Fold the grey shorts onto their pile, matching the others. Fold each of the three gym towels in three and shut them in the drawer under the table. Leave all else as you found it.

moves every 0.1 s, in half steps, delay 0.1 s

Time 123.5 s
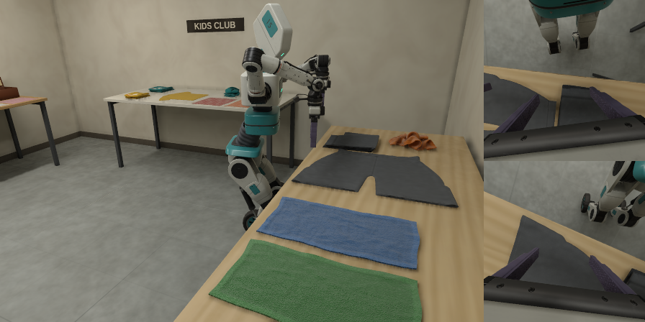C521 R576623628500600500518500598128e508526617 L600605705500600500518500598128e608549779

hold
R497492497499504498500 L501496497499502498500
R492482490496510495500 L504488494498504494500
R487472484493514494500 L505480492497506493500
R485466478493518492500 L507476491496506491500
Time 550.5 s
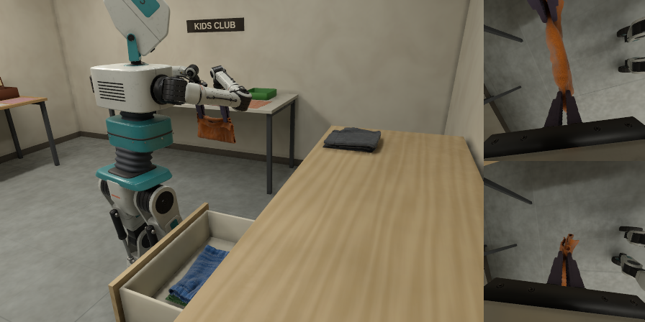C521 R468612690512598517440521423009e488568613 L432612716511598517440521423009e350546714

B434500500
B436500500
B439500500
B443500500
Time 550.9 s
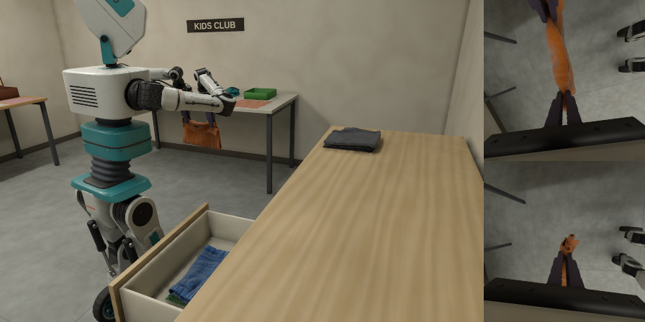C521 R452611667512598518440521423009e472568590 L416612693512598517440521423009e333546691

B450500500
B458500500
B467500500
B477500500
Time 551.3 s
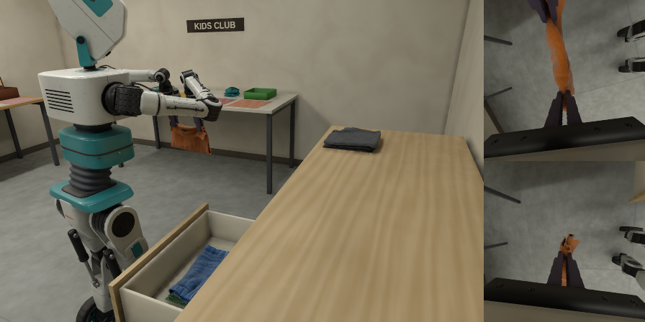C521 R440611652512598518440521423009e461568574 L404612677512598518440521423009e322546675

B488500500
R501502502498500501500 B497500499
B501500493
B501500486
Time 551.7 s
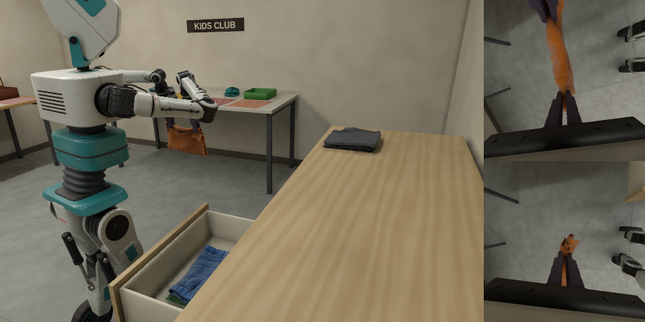C521 R439612649512598517439521423009e459568571 L404612675512598517440521423009e321546673

B500500478
R501498497 L501498497 B500500470
B499500463
L502500499 B499500457
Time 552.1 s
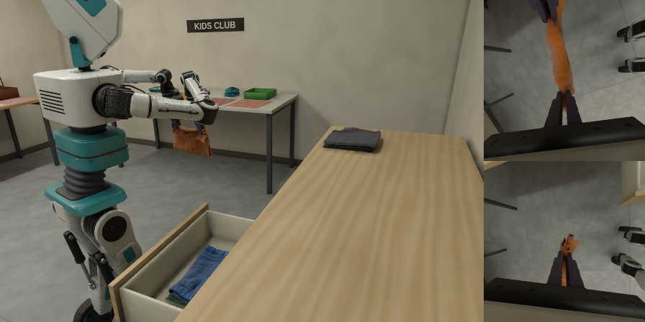C521 R448612640513598516433521429009e460568561 L414612669513598516433521428009e332546674

R501500497 B500500450
L501498497500502500500 B500500444
L502500499 B500500439
R500500500500502500500 B500500434
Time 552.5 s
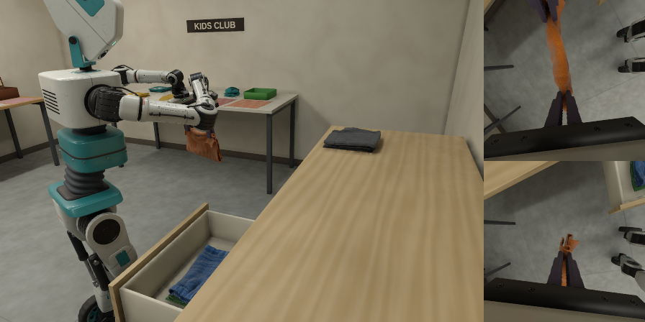C521 R461612621516598513422521440009e460568541 L433612655515598513422520441009e352546674

B500500429
R499500498 B500500425
B500500423
B500500420
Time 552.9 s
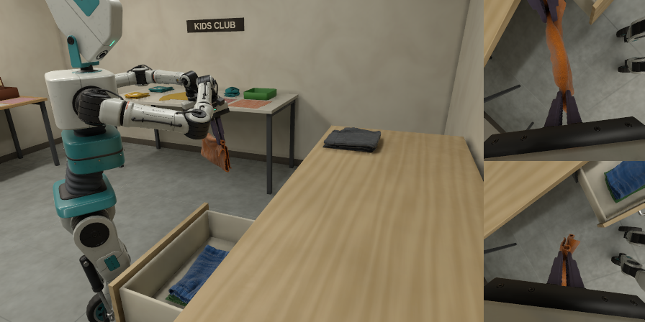C521 R473612592518598509411521460008e454568514 L453612632518598510411520460009e379546668

L500500500500502500504 B500500418
B500500417
B500500417
L499500498499500498500 B500500418
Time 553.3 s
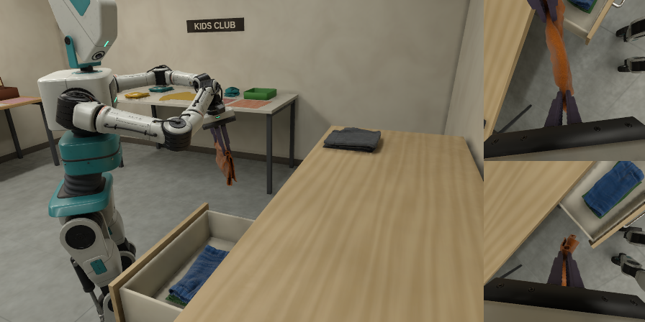C521 R479612562520598505404521481008e445568494 L468612606519598505404520481009e401546659

B500500419
B500500420
B500500422
B500500426
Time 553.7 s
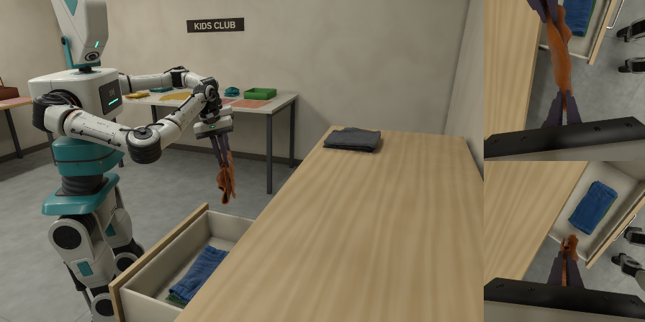C521 R477612529521598500402521505008e427568470 L477612573521598500402521505009e425546641

L501498502 B500500430
B500500434
B500500439
B500500444
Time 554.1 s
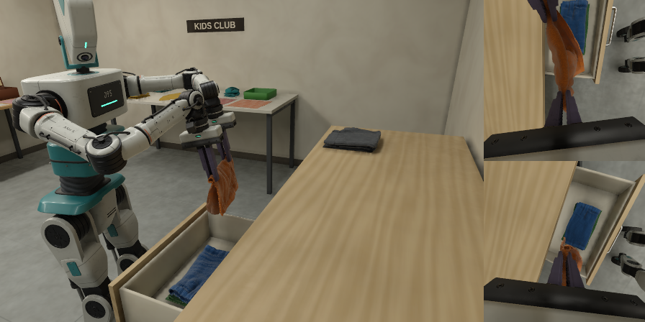C521 R469612501520598496405521525008e408568453 L479612544520598496405521525008e442546621

B500500450
R501500502 L499500503500500500500 B500500457
B500500464
B500500471
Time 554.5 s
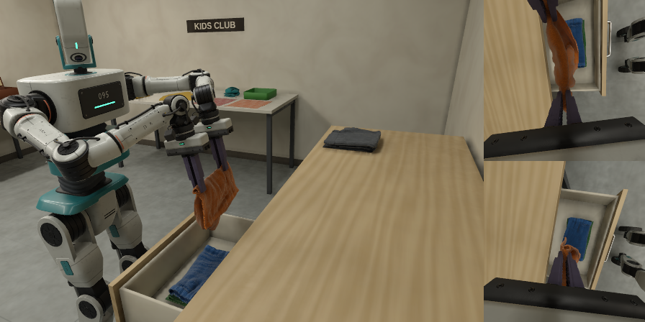C521 R460612483519598493410521538008e391568444 L476612524519598493410521539008e452546605

B500500478
B500500485
R503500501 L501500502 B500500493
hold
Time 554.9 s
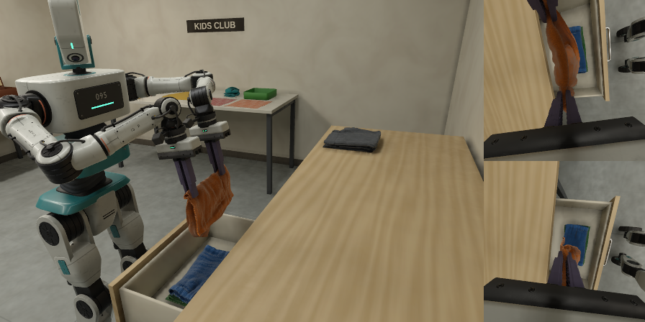C521 R456612476519598492413521544008e384568441 L474612516519598492413521544008e455546597

hold
hold
hold
hold
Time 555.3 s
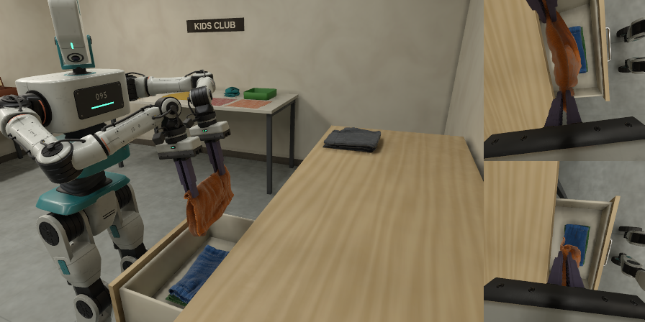C521 R456612476519598492413521544008e384568441 L474612517519598492412521544008e455546597

hold
hold
hold
hold
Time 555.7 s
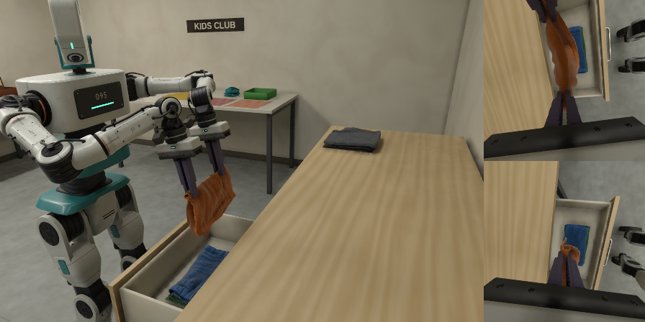C521 R456612476519598492413521544008e384568441 L474612517519598492412521544008e455546597

hold
hold
hold
hold
